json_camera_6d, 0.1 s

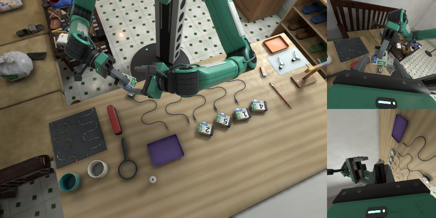R -144 -103 699, 80 58 17, -30 14 94, 21. L -103 -105 656, -82 -12 56, 30 -92 24, 74. Camera 869, 1 -38 -92
{"right": {"position": [-0.144, -0.103, 0.699], "rotation": [-0.523, 0.803, -0.286, -0.303, 0.139, 0.943], "gripper": 0.021}, "left": {"position": [-0.103, -0.105, 0.656], "rotation": [-0.482, -0.369, -0.795, 0.302, -0.921, 0.244], "gripper": 0.074}}

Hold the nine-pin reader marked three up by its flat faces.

{"right": {"position": [-0.143, -0.104, 0.697], "rotation": [-0.523, 0.803, -0.287, -0.302, 0.141, 0.943], "gripper": 0.000}, "left": {"position": [-0.067, -0.099, 0.661], "rotation": [-0.492, -0.441, -0.750, 0.397, -0.881, 0.257], "gripper": 0.074}}
